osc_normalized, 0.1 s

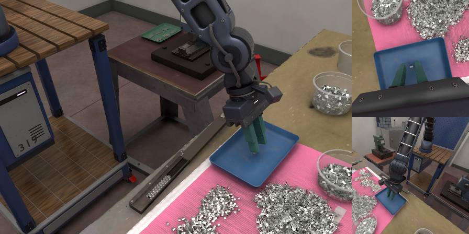R 1004 130 784, 38 0 -92, 0 -100 0, 24. Camera 1241 -393 1309, -53 57 -63, 75 66 -4

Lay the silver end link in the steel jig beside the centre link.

[0.000, 0.000, -0.026, 0.000, 0.000, 0.000, 0.56]
